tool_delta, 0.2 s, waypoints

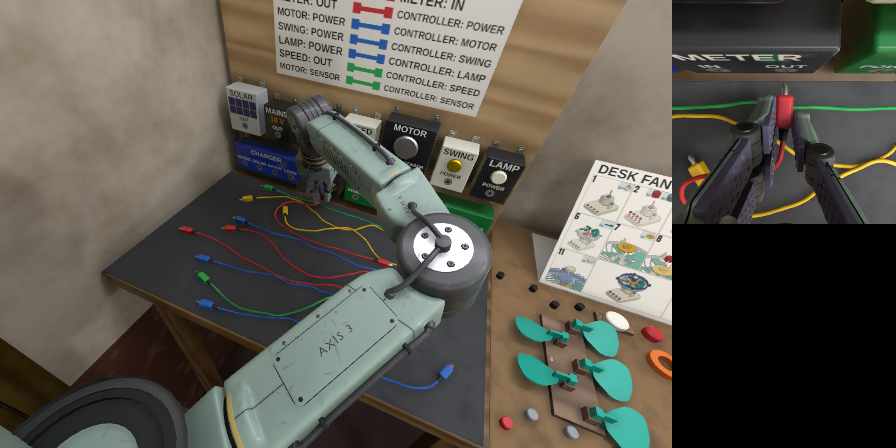R 4 467 617, 13 94 32, 93 0 -38, 12. Base. Camera 523, 5 68 73, 100 -8 0

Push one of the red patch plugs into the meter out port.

R504501500501505498489 B500500500
